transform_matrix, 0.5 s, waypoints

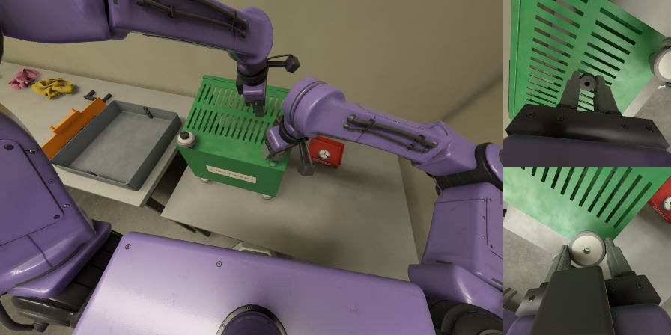R 408 -13 360, 27 18 -94, 57 -82 0, 59. L 526 52 400, 27 -11 -96, -96 -8 -26, 26. Base. Head 9 60. Camera 116 11 745, 50 8 -86, 16 -99 0
right matrix: 0.778 0.566 0.272 0.408 0.536 -0.824 0.184 -0.013 0.328 0.003 -0.945 0.360; gripper: 0.059
left matrix: 0.050 -0.962 0.269 0.526 -0.990 -0.084 -0.114 0.052 0.133 -0.260 -0.956 0.400; gripper: 0.026
base: 0.000 0.000 0.000
head: 0.162 1.041

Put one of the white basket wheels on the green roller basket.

right matrix: 0.778 0.567 0.272 0.405 0.536 -0.824 0.184 -0.013 0.328 0.002 -0.945 0.342; gripper: 0.049
left matrix: 0.050 -0.962 0.269 0.526 -0.990 -0.084 -0.114 0.052 0.132 -0.260 -0.956 0.400; gripper: 0.000
